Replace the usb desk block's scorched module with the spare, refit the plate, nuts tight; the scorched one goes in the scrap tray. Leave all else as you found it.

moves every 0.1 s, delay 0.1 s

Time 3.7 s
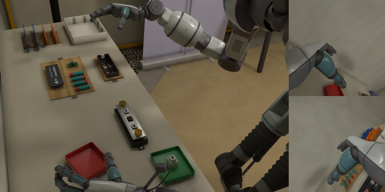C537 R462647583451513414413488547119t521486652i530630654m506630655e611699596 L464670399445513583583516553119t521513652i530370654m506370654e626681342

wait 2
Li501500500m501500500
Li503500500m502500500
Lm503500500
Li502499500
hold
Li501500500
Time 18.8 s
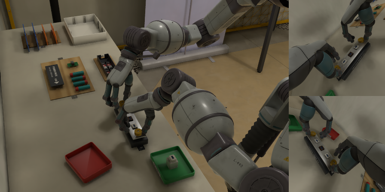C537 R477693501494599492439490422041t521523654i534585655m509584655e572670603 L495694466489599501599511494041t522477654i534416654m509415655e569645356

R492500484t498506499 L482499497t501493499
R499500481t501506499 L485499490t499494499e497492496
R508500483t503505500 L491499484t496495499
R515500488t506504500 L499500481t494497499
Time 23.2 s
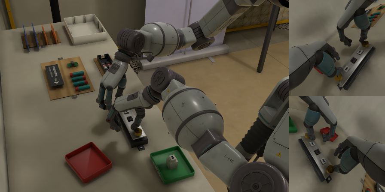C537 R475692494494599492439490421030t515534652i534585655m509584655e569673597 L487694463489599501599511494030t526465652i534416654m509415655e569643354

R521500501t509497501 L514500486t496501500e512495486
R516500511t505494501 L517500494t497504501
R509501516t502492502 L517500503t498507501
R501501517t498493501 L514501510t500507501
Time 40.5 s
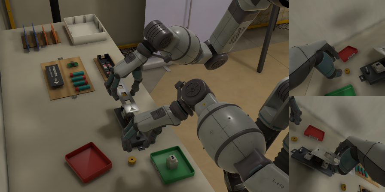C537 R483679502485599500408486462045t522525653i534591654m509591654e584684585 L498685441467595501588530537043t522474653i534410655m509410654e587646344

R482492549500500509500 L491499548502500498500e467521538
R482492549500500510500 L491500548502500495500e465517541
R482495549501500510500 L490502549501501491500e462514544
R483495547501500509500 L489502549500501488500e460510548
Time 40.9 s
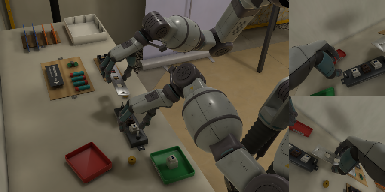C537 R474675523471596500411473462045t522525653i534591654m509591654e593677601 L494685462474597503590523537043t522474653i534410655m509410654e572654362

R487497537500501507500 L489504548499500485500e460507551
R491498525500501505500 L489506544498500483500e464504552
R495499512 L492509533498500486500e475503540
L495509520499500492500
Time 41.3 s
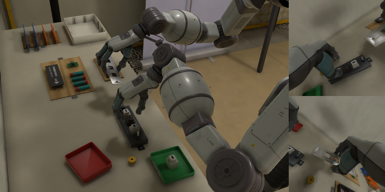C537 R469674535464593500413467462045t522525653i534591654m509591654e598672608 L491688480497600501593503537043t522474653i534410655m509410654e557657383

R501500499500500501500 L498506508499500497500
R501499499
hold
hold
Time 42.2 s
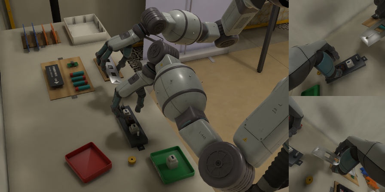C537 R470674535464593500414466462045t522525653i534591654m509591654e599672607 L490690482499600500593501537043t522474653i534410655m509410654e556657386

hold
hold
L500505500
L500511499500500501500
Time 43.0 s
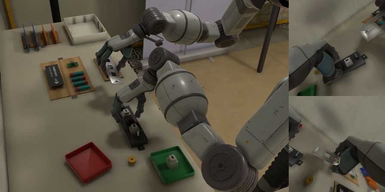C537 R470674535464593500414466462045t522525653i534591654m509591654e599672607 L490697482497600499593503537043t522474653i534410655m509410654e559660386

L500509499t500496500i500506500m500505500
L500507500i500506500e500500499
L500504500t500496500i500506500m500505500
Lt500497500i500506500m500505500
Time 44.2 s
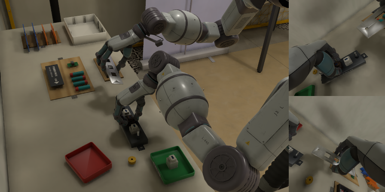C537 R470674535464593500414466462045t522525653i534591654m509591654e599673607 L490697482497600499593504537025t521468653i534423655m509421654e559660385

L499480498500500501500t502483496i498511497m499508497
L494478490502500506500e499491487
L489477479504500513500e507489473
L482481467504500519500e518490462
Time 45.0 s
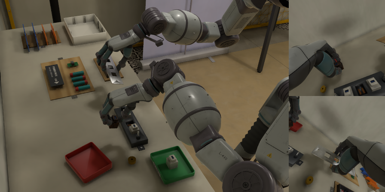C537 R470674535464593500414466462045t522525653i534591654m509591654e599673607 L474683459463593504587532538025t521468653i534423655m509422654e568651363

L466502456497499492500e497477481
L464504456497500483500e487473488
L466509459497500478500e481474495
L475511470498500481500e483482500
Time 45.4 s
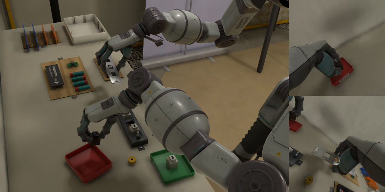C537 R470675535464593500414466462045t522525653i534591654m509591654e599672607 L460686440485599499592514537025t521468653i534423655m509422654e563641357

L485512483499500488500e489490503
L494509492500500494500e495497502
hold
hold
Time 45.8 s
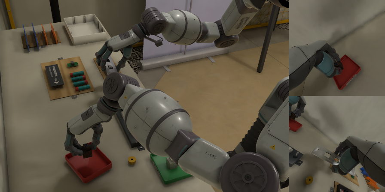C537 R470675535464593500414466462045t522525653i534591654m509591654e599673607 L457690435497600499593503537025t521468653i534423655m509422654e560638358

hold
L500506500
L500513500
L500517500
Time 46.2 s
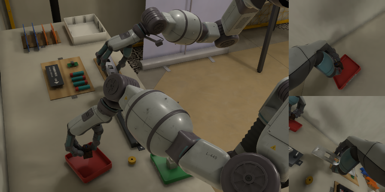C537 R470674535464593500414466462045t522525653i534591654m509591654e599673607 L457693436497600499593504537025t521468653i534423655m509422654e561639359

L500517500
L500515500
L500512501
L500509500
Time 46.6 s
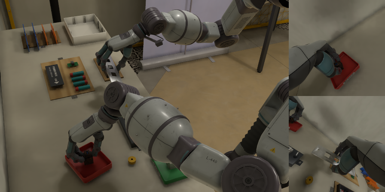C537 R470674535464593500414466462045t522525653i534591654m509591654e599673607 L457699436496600499593504537025t521468653i534423655m509422654e562642360

L500508500t501487497i499508497m500505498
Lt500496499i500503499m500502499
L500501500t500501500i500499500m500499500
hold
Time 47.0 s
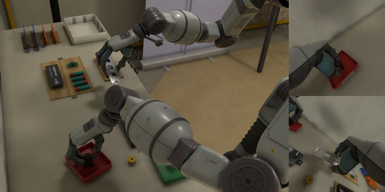C537 R470674535464593500414466462045t522525653i534591654m509591654e599673607 L456701436496600499593504537027t521469653i534423655m509421654e562643360

Li500499500m500499500
Lt500501500i500499500m500499500
Lt500503500i500497500m500497500
Lt501505500i500493500m500494500
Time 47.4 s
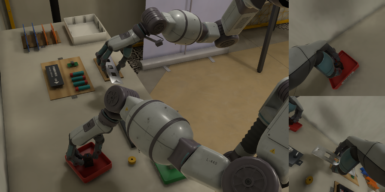C537 R470674535464593500414466462045t522525653i534591654m509591654e599673607 L456701436496600499593504537031t521471653i534421655m509419654e562643360

Lt501503500i500492500
Lt501500500
Lt500499500m500498500
L500495500i500498499m500497500
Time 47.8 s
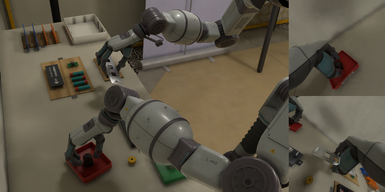C537 R470674535464593500414466462045t522525653i534591654m509591654e599673607 L456701436496600499593504537039t522473653i534413655m509414654e562643360

L500490500e497493497
L500483500i500499500
L503479500500500501500t500501500i500498500m500498500
L515478500500500507500t500502500i500498500m500498500
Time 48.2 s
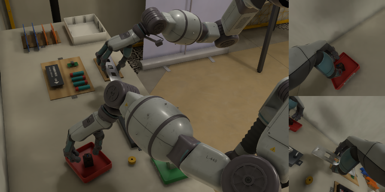C537 R469674535464593500414466462045t522525653i534591654m509591654e599672607 L457694436496600499593505537042t522473653i534411655m509411654e562640359

L530479499500500515500
L546484498500500520500e542509472
L556489498501500522500e550511471
L559493499501500519500e551512475
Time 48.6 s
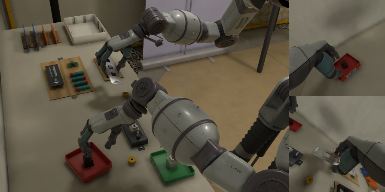C537 R470674535464593500414466462045t522525653i534591654m509591654e599672607 L473686435469595499588529537045t522475653i534410654m509409654e578643348

L558497499501500513500e546510480
L556499499500501505500e537504484
L555501499500501497500e529500486
R500500500501500500500 L553501499500500489500e519496489
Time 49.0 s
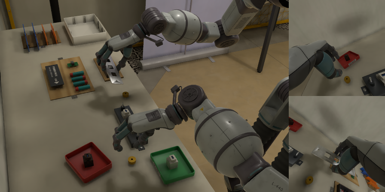C537 R470674535464593500414466462045t522525653i534591654m509591654e599673608 L498685435459591501585537536045t522475653i534410654m509409654e595646340

L552503499500500483500e511493491
L551505499499500478500e504493494
L548509499499500475500e499495497
L535510500500500480500
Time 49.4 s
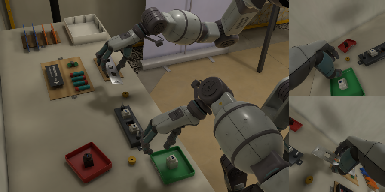C537 R470674535464593501414467462045t522525653i534591654m509591654e599672608 L520687434487599500592512537045t522475653i534410654m509409654e598643337

L522512500500500486500
L511508500499500492500
hold
L500500500
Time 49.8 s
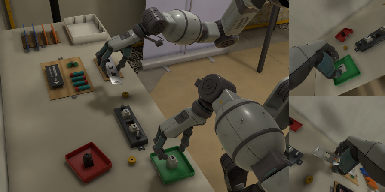C537 R470675535464593501414467462045t522525653i534591654m509591654e599672608 L527691434500600500593500537045t522475653i534410654m509409654e598644337

hold
L500501500
L500506500
L500512500500501501500
L500515500499501502500
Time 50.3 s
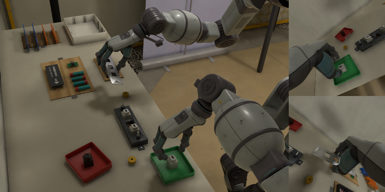C537 R470675535464593501414467462045t522525653i534591654m509591654e599672608 L527692434500600500593500536045t522475653i534410654m509409654e599644338

L500517500499500503500
L500515500e504503500
L500511500t500498500i500501500m500501500
L500508500t500495500i500504500m500505500
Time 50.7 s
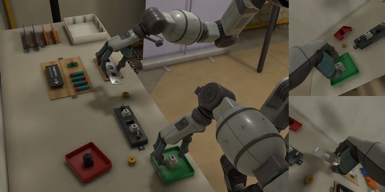C537 R470675535464593501414467462045t522525653i534591654m509591654e599673608 L527699434497600499593504536045t522475653i534410654m509409654e601646338

L500508500t500495500i500504500
L500505500t500496500i500504500m500505500
Lt500496500i500504500m500505500
Li500504500m500505500
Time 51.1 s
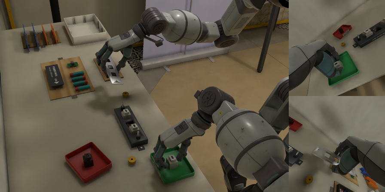C537 R470675535464593501414467462045t522525653i534591654m509591654e599673608 L527702434497600499593503536034t522469653i534414654m509415654e601647338

Lt500496500i500504500m500505500
Lt500496500i500504500m500505500
Lt499501500i500504500m501500500
Lt500497499i500501500m500501499
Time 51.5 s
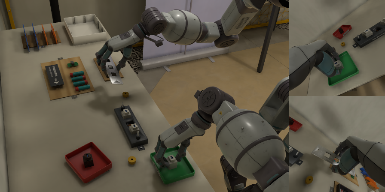C537 R470675535464593501414467462045t522525653i534591654m509591654e599672608 L527701434497600499593504536027t522467654i534419655m509420655e601647338

L500499500t500490498i499503499m500504498
Lt501484496i499505498m499507497
Lt501483496i499507498m499508497
Lm499509497
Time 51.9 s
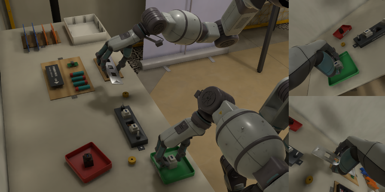C537 R470675535464593501414467462045t522525653i534591654m509591654e599673608 L527701434497600499593504536025t522465653i534419654m509420654e601647338

hold
hold
L500498500i499507498
L500494500
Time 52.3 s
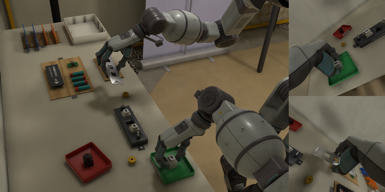C537 R470675535464593501414467462045t522525653i534591654m509591654e599673608 L527701434497600499593504536025t522465653i534420654m508420654e601647338

L500490500
L501487500
L501483500
L497478504500500503500e491495500
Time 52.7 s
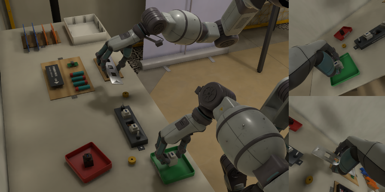C537 R470675535464593501414467462045t522525653i534591654m509591654e599673608 L527695434497600499593504536025t522465653i533420654m508420654e600646338

L492473512500500508500e486499505
L485474523501500514500e484509514
L478480533503500519500e483519522
L473487540504500520500e480524529
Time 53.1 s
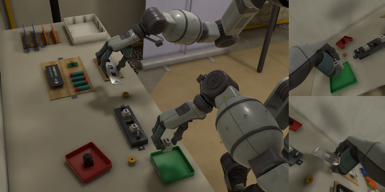C537 R470675535464593501414467462045t522525653i534591654m509591654e599672607 L520684443477597501591521536025t522465653i533420654m508420654e594649343

L470492543504500516500e476524533
L467496544504500509500e470520537
L465500544503500501500e463516541
L464503544501500492500e455511547
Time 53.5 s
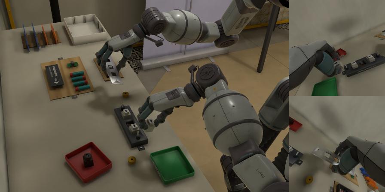C537 R470674535464593501414467462045t522525653i534591654m509591654e599672607 L505682462464593506587531538025t522465653i533420654m508421654e580658359

R500500500499500500500 L464506544498500484500e449506554
L467507539496500481500e453501554
L474510531495500483500e464499546
L483512521496500488500e477499532
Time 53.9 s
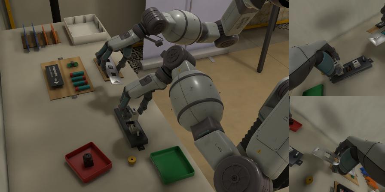C537 R469675535464593500414466463045t522525653i534591654m509591654e599672607 L492686479489599501592510537025t522465653i533420654m508421654e561659381

L491513511498500492500e489501518
L496509504e496501508
L499504501
L500501500500500500500
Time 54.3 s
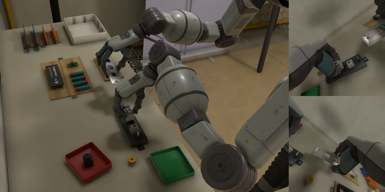C537 R470675535464593500414466462045t522525653i534591654m509591654e599673607 L490690482496600499593504537025t522465653i533420654m508421654e558659387

hold
hold
L502505501500501501500
L503510502500502500500
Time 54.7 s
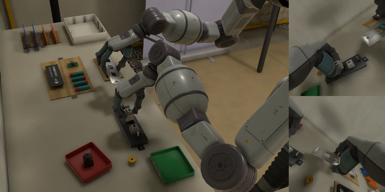C537 R470675535464593500414466462045t522525653i534591654m509591654e599672607 L490691482496600498593504537025t522465653i533420654m508421654e558659387

L503511501
L501509500
L500508500
L500506500
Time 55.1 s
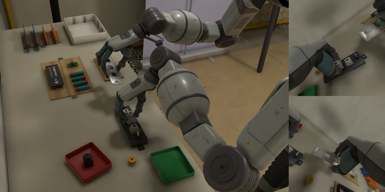C537 R470675535464593500414466462045t522525653i534591654m509591654e599673607 L491695482497600498593504536025t522465653i533420654m508421654e560661386

L499503499
L499502499
L499501500500501501500
L500501501500502501500
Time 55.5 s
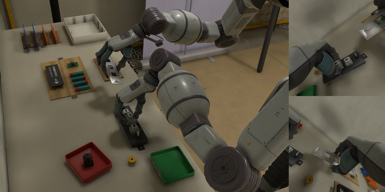C537 R470674535464593500414466462045t522525653i534591654m509591654e599673607 L490697482496600498594504535025t522465653i533420654m508421654e560661386

L501500502500499500500
L502500501500497500500
L502500500500499500500
L501500499500502500500
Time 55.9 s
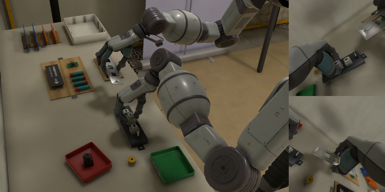C537 R470675535464593500414466462045t522525653i534591654m509591654e599673607 L491697483496600498593504536025t522465653i533420654m508420654e561662387

L499501498
L498501498500501500500
L498501500500499500500
L499501502500497500500e497500504
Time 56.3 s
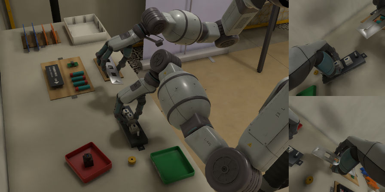C537 R470675535464593500414466462045t522525653i534591654m509591654e599673607 L490697482496600498593504535025t522465653i533420654m508420654e561662386

L500502502
L501504500500501500500
L501505500
hold
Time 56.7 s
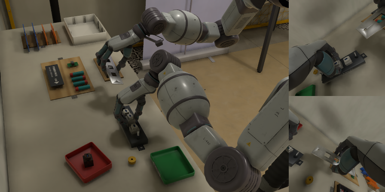C537 R470675535464593500414466462045t522525653i534591654m509591654e599673607 L491698482496600498593504536025t521465653i533420654m508420654e561662386

hold
hold
L501502500
L501504500
L500505500
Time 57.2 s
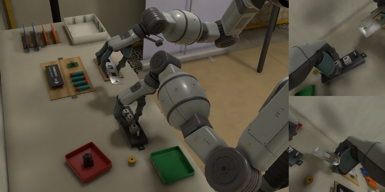C537 R470675535464593500414466462045t522525653i534591654m509591654e599673607 L491699482496600498593504536025t521465653i533420654m508420654e561662386

L500504500t502488497i499505499m500506498
Lt500496499i500502499m500502499
Lt500501500i500499500m500499500
L500501501
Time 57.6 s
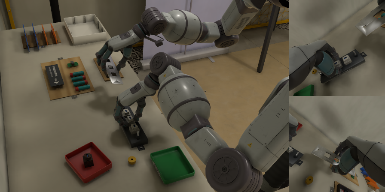C537 R470674535464593500414466462045t522525653i534591654m509591654e599673607 L491700482496600498593504536027t521466653i533419654m509419654e561662386

Lt500501500i500499500
Lt500501500i500499500m500499500
Lt500504500i500497500m500497500
Lt500505500i500497500m500496499
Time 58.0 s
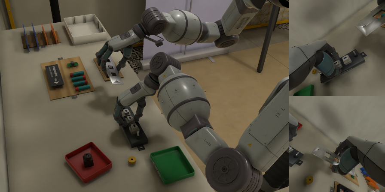C537 R470675535464593500414466462045t522525653i534591654m509591654e599673607 L491700483496600499593504536030t521467653i533416654m509417655e561662386

Lt501506500
Lm500499500
L500500500t501505501i500499500m500498501
L500495499t500502500i500498500m500497500
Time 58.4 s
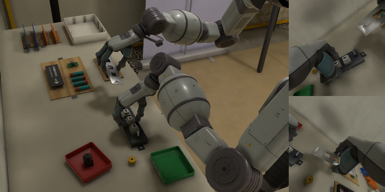C537 R470675535464593500414466462045t522525653i534591654m509591654e599673607 L491700483496600499593504536038t522473653i534414654m509414654e561662386

L500489500i500497500
L500482500t500499500m500499500e493493499
R500500499 L500477498500501500500i500499500m500499500
R503500491500500498500 L501475490501505503500t500495500i500502500m500501500
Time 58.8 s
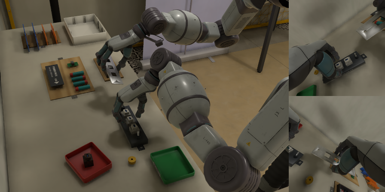C537 R470674535464593500414466462045t522525653i534591654m509591654e599673607 L491693482496600499594504535041t522473653i534411654m509411654e559660386

R508501479500500496500 L503478480502510507500t500499500i500501500m501500500
R513501465500500494500 L505484467502516511500e523481443
R517503454500500491500 L506490457501520512500i500499500e534474430
R518504449500500490500 L506495453499522508500e539468430
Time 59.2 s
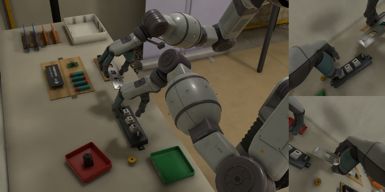C537 R475676521472596500411474462045t522525653i534591654m509591654e593677600 L492686470482598502597518514039t522472653i534412654m510412654e568652364

R518505450500500490500 L505499453497523503500e537463435
R518508451500500491500 L503504454495523497500e530457443
R518510451500500491500 L503509455495523492500e523454453
R517512452499500491500 L501512459496521488500e516455464
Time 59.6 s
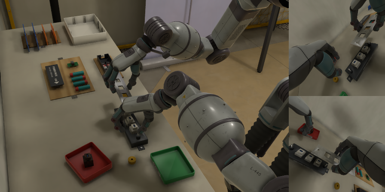C537 R484679500485599500408487463045t522525653i534591654m509591654e583685583 L494687450485599501597515479040t522472653i534412654m510412654e580635340

R517516454499499490500 L500518464498518486500e509463475
R514517464500499492500i500493499m499494499 L499518475499512490500
R509517475500500495500 L499517487500506494500
R505516486 L500510496
